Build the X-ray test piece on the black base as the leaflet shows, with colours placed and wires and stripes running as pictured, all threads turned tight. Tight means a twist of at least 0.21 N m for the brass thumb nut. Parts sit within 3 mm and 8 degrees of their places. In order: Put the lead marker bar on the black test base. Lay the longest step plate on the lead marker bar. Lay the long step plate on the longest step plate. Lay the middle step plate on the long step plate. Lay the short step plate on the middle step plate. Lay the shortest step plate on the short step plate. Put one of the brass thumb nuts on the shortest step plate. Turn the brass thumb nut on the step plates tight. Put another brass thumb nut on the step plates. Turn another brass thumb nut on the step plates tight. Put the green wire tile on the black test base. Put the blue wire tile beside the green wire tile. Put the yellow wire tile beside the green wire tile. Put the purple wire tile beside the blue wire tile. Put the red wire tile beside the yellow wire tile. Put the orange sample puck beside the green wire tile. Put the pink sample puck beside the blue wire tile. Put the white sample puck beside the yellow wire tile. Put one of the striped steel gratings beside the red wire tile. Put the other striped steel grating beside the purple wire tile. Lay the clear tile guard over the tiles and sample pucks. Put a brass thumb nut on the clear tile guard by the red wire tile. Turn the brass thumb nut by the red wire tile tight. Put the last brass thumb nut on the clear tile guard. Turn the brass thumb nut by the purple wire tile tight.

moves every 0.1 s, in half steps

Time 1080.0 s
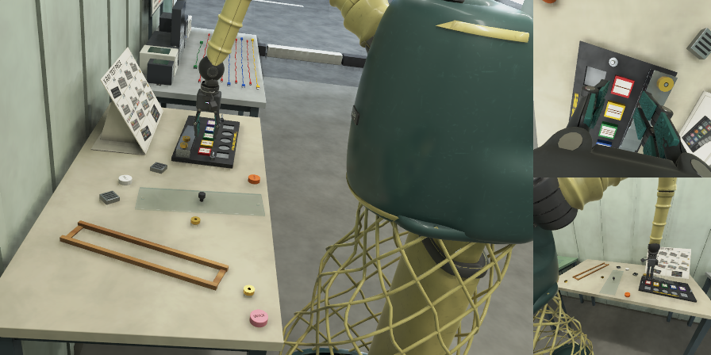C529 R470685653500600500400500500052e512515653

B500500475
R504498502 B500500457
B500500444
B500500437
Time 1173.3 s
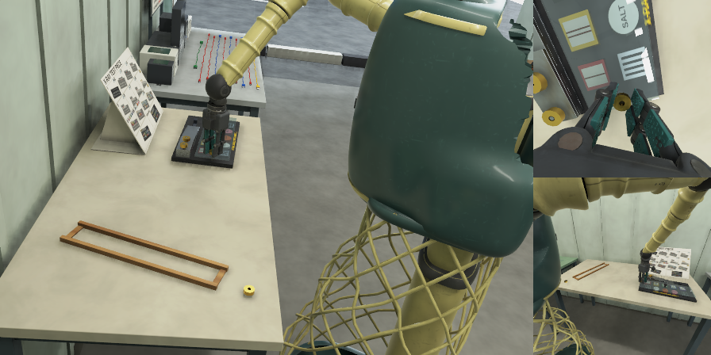C529 R479697640500600500585500447025e547549680

R497498499501570502500
R497498499501570502500
R497498499501570502500
R497498499501570502500
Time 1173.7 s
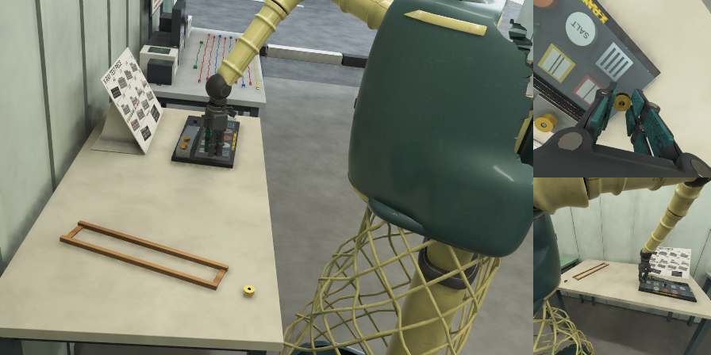C529 R479697640500600500540500408025e544545676

R498498501501572502500
R498498501501572502500
R498498501502570499500
R498498501502570499500
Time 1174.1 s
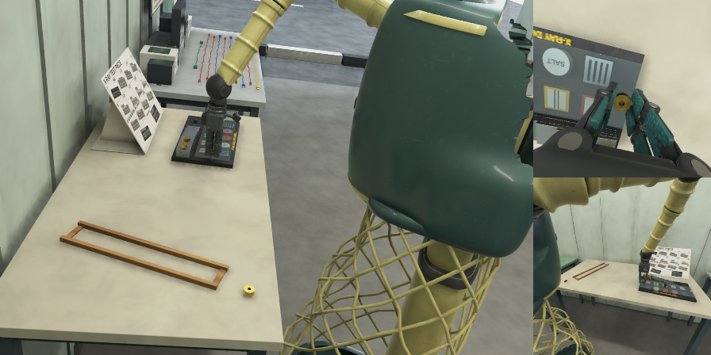C529 R479697640500600500487500401025e540541671

R498498501501570502500
R498498501501570502500
R498498501503572501500
R498498501503572501500
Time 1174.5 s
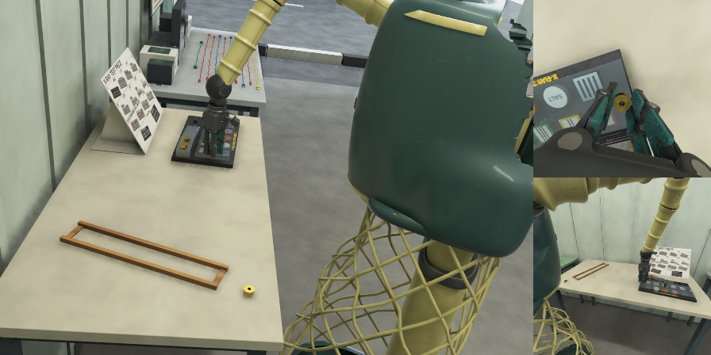C529 R479697640500600500439500421025e535536664

R498496501502570499500
R498496501502570499500
R498496501503570501500
R498496501503572501500
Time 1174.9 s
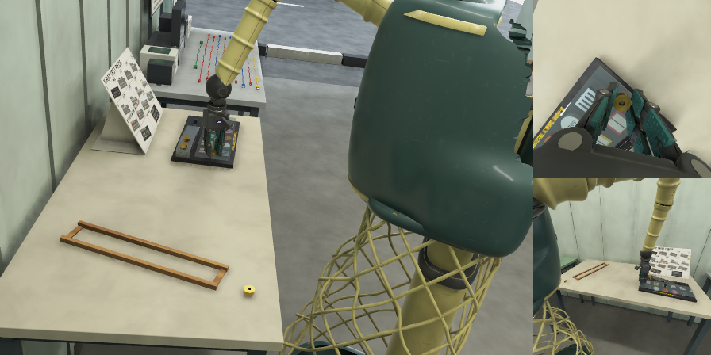C529 R479697640500600500410500457025e530531655

R498496501503572501500
R499496503501570502500
R499496503500570500500
R499496503500568500500
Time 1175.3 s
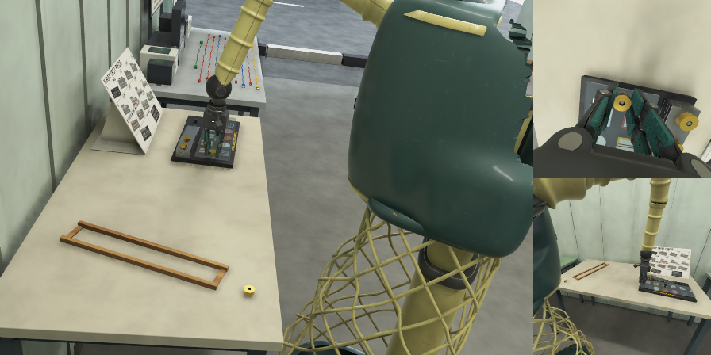C529 R479697640500600499401500516025e525529647

R498496501503562501500
R498496501503544501500
R498496501502520499500
hold
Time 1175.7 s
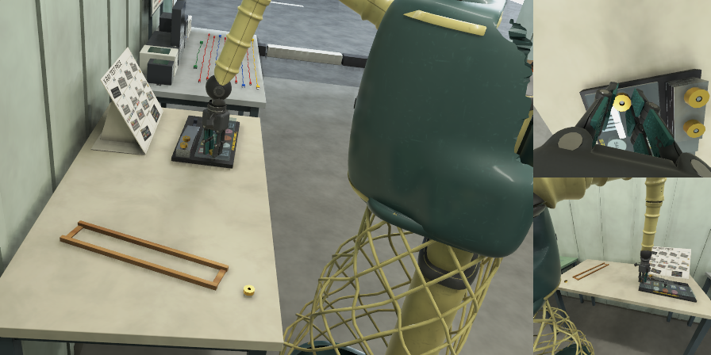C529 R479697640500600500412500547025e522527641

hold
R500500500500500500500
hold
hold
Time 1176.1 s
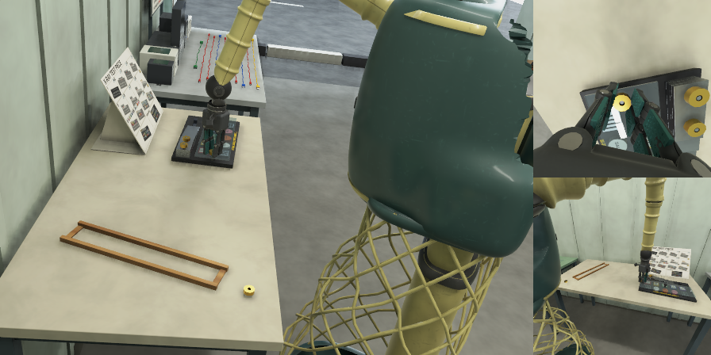C529 R479697640500600500412500548025e522527641

hold
R500500500500500500500
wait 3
R500500500500500500514
R500500500500490500500
R498498501500474500500
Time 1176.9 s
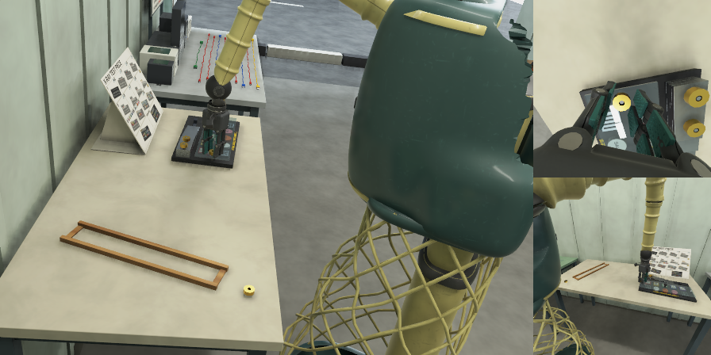C529 R479697640500600500411500545039e522527641

R498498501500446500500
R500498500500418500500e520508540
R502500499500402500500
R503500501500396500500e530516555
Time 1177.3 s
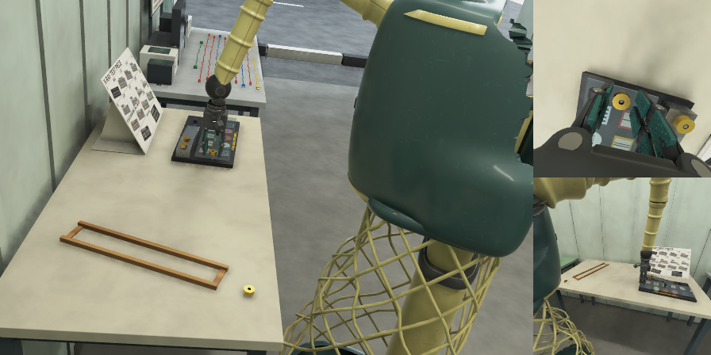C529 R479697640500600500400500492039e526529649

R500500500500396500500e534522559
R500500500500396500500
R500500500500396500500e533526555
R501500497500396500500
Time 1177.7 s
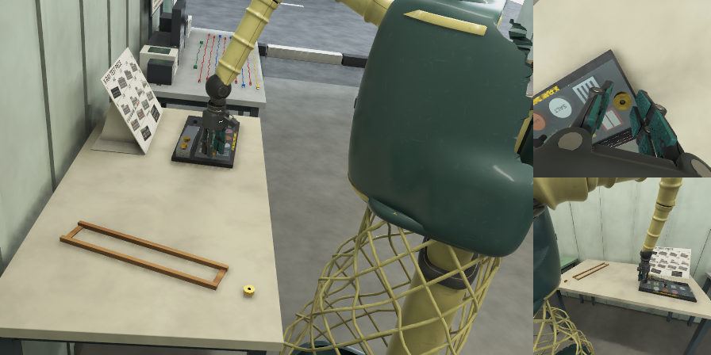C529 R479697640500600500436500423039e533534661

R499500498500396500500e531528549
R500500500500396500500
R500500500500396500500e528530541
R501500497500396500500
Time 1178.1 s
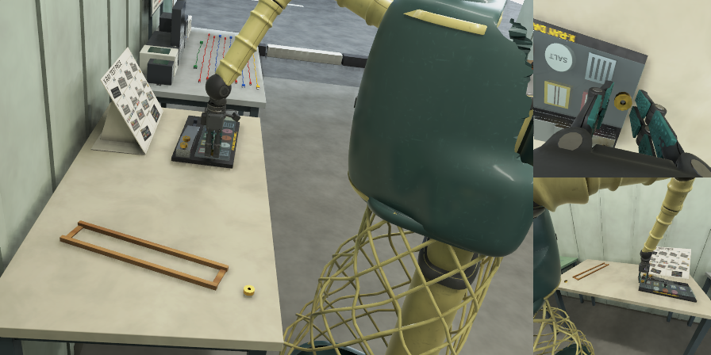C529 R478697640500600501509501400039e539540670

R502500499500396500500e524526532
R500500500500396500500
R500500500500396500500e520524525
R500500500500396500500
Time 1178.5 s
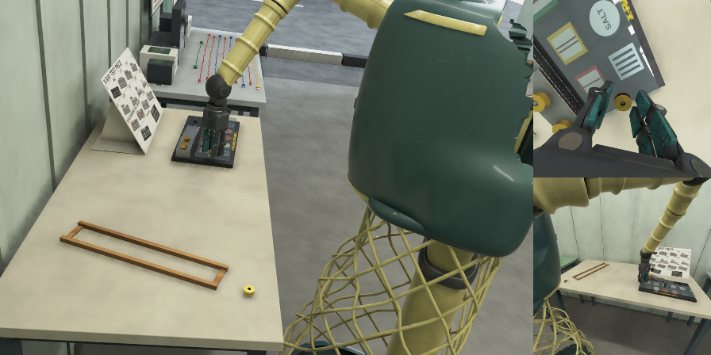C529 R478697640500600501577501436039e544545676

R501500497500396500500e516522520
R499498498500396500500
R500500500500394500500e513518515
R500500500500394500500
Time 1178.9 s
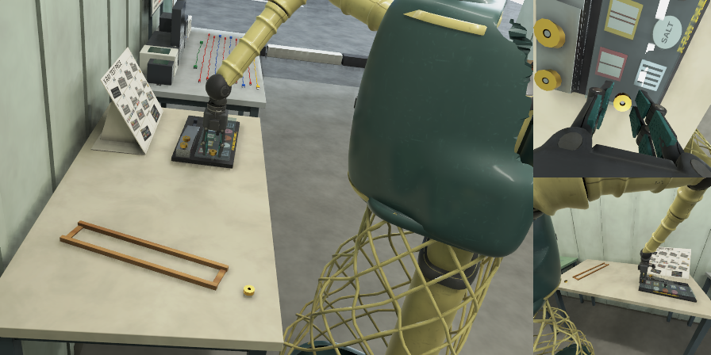C529 R478697640500600501600500510039e547549680

R502500499499396498500e512518514
R502500499500396500500
R500500500500396500500e511516512
R499498498500396500500
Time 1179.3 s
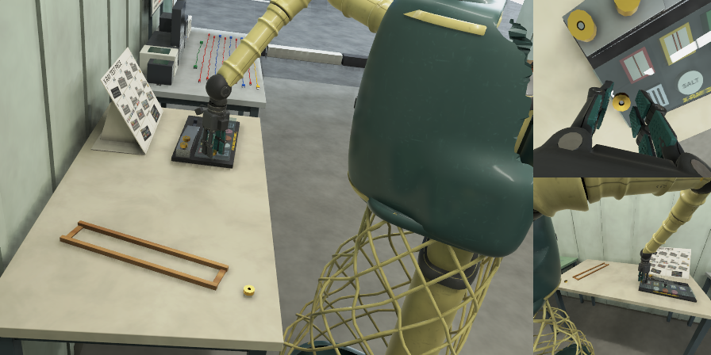C529 R479697640500600500571500571039e549552683

R500500500500396500500e510514510
R501500497500396500500
R500500500500412500500e507510507
R498500501500440500500
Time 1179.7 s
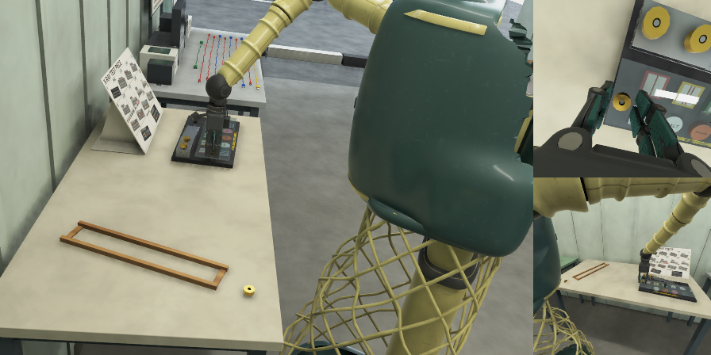C529 R478697640500600500495499600039e551554684

R500500500500468500500
R499498498500488500500
hold
hold
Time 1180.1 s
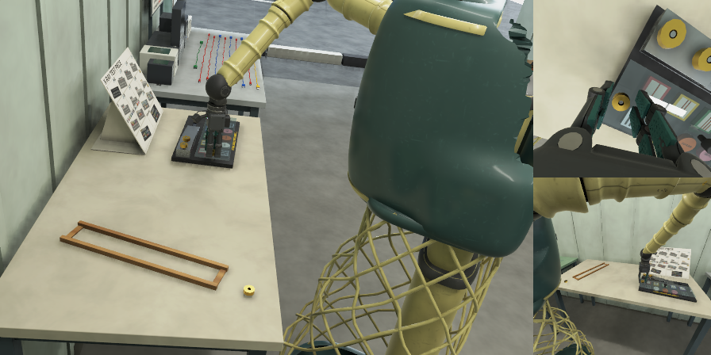C529 R478697640500600500480500598039e551554685

hold
hold
R501498497500500500476
R501496497500508500500
R501498497500522500500
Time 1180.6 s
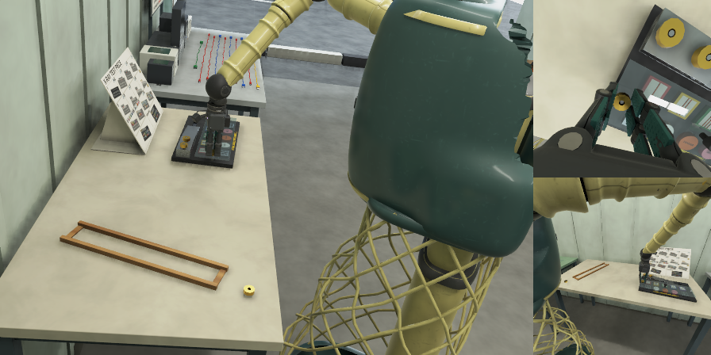C529 R479697640500600500485500599024e551554685

R501500497500536500500
R499500498500548500500
R499500498500558500500
R499500498500564500500
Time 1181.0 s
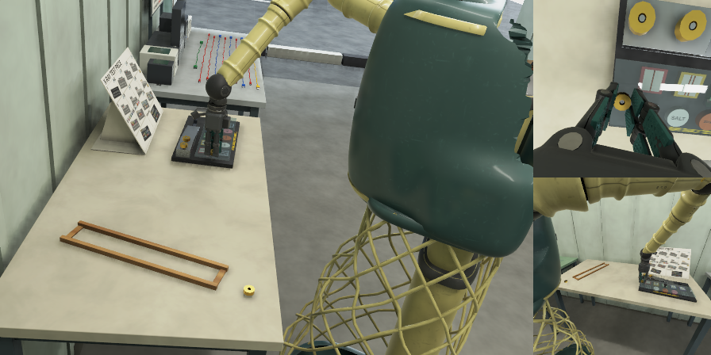C529 R479697640500600500523500597024e550552683

R499498498500568500500
R499498498500570500500
R499498498500570500500
R499498498500568500500
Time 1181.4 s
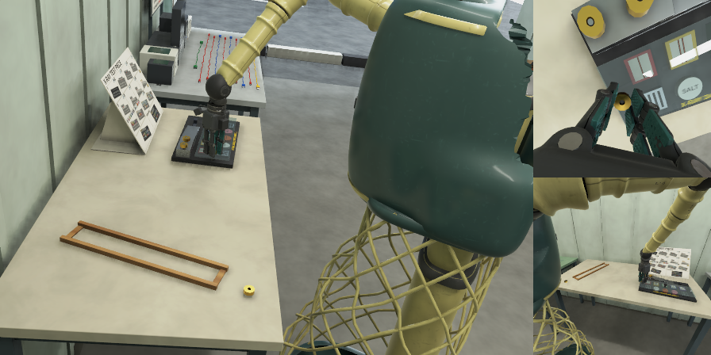C529 R479697640500600500569500573024e547549680

R499498498500568500500
R499498498500568500500
R499498498500568500500
R499498498501570502500
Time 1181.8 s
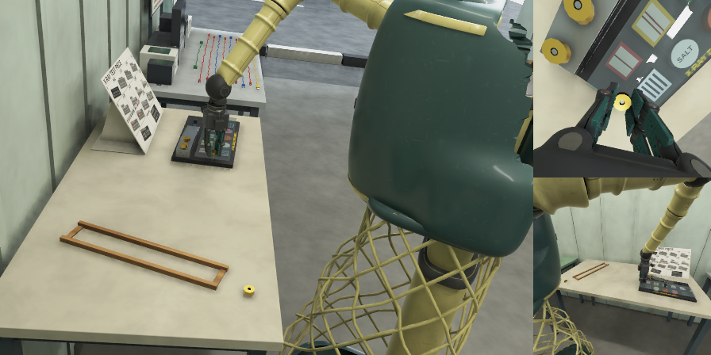C529 R479697640500600500596500530024e544545677

R499498498501570502500
R499498498500568500500
R499498498500568500500
R499498498500568500500
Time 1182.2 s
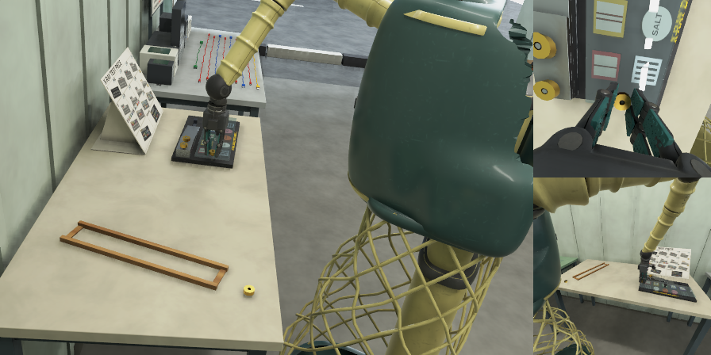C529 R479697640500600500599500484023e541541672

R499498498500568500500
R499498498500570500500
R499498498500570500500
R499498498500568500500
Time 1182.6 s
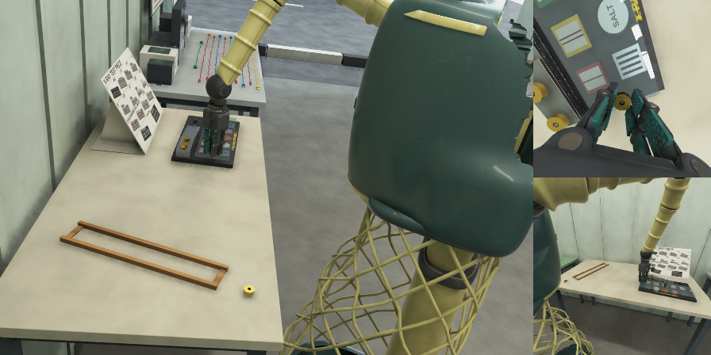C529 R479697640500600500574500432023e536537666

R499498498500568500500
R499498498500570500500
R499496498500570500500
R499496498502568499500
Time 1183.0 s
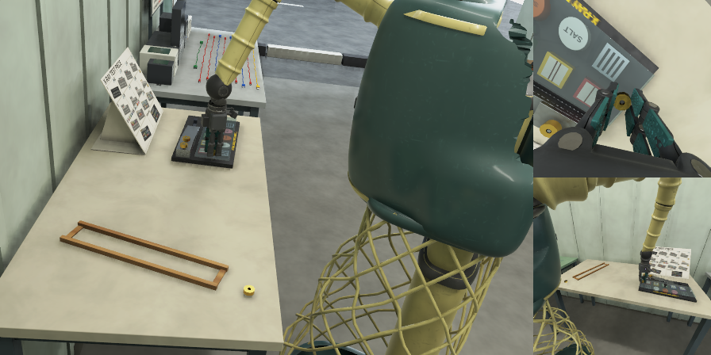C529 R479697640500600500530500405023e531532658

R497496499502568499500
R497496499500568500500
R497496499501568502500
R499496498501568502500
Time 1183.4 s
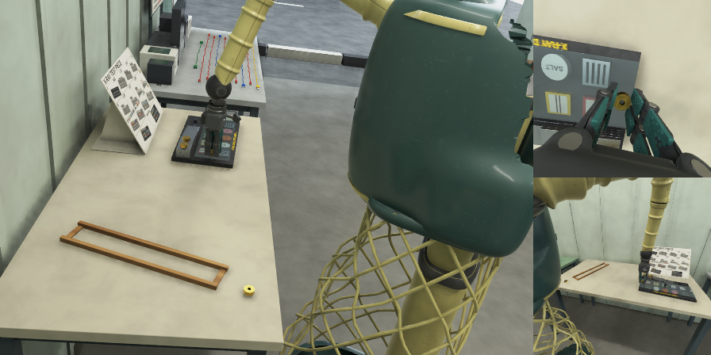C529 R479697640500600500479500402023e526529649

R499496498500570500500
R499496498500568500500
R499496498500568500500
R499496498500568500500
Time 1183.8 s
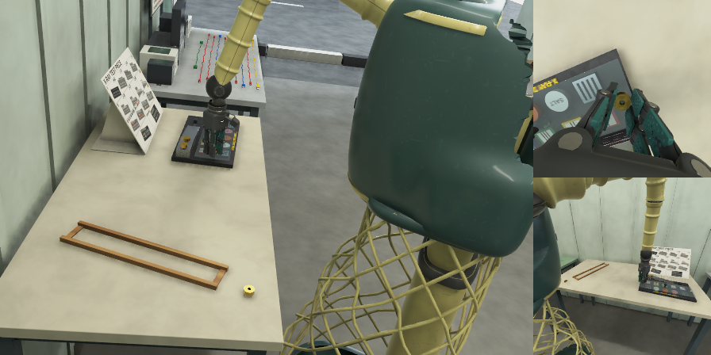C529 R479697640500600500433500426023e522527641

R497496499500568500500
R499496498500568500500
R497496499500570500500
R499496498500570500500
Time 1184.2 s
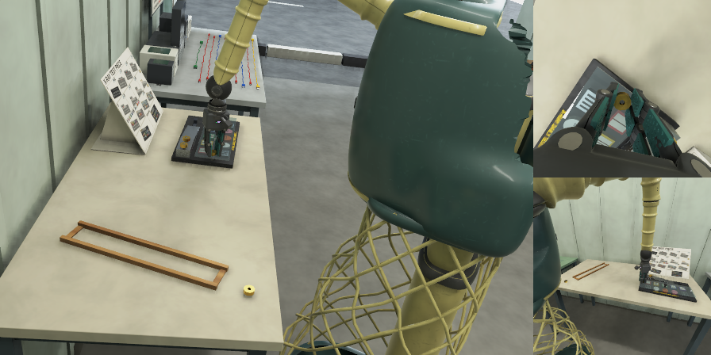C529 R479697640500600500407500463023e519526635

R499496498503568501500
R499496498503568501500
R497496499500568500500
R497496499500568500500
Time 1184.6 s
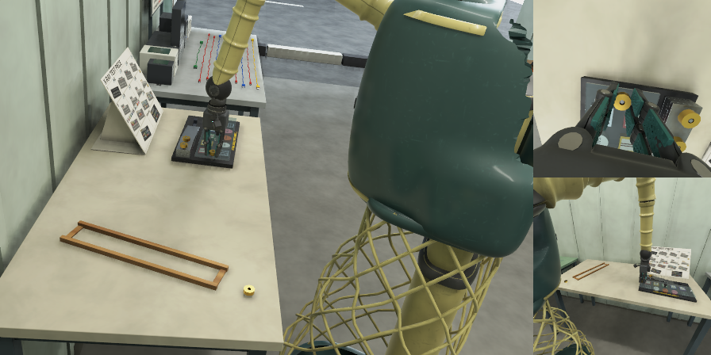C529 R479697640500600500402500520023e516526628

R497494499500568500500
R499494498500568500500
R499494498501568502500
R499494498501570502500
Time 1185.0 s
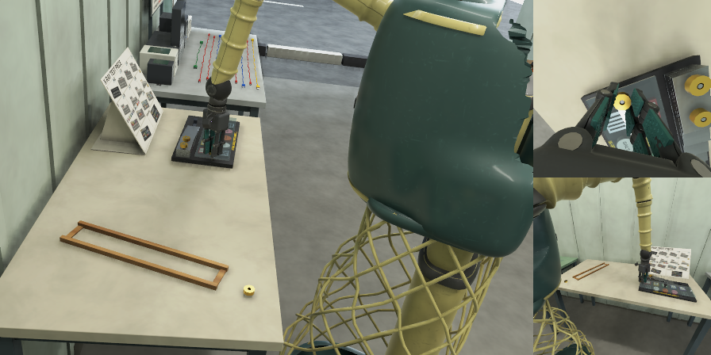C529 R479697640500600500421500561023e514526622

R497494499501570502500
R497494499500568500500
R497494499500568500500
R500494500501564502500
